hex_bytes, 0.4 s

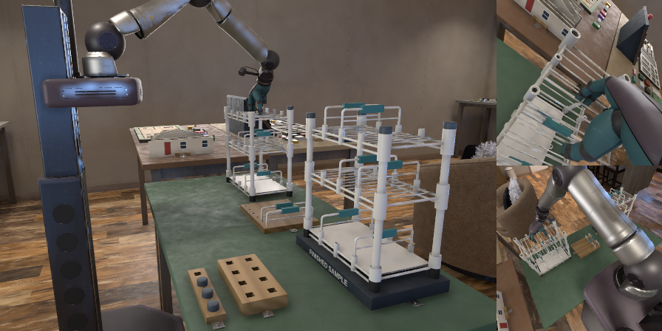R 31 156 1590, 2 100 -1, -35 1 94, 66, tips 14 5 125, 24 86 126, 6 86 125, -10 43 56, -21 39 53. Base. Camera 481, 0 23 97, 100 1 0

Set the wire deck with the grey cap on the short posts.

8057FE852800800800783800800800800800800800800800800800800800800800800800800
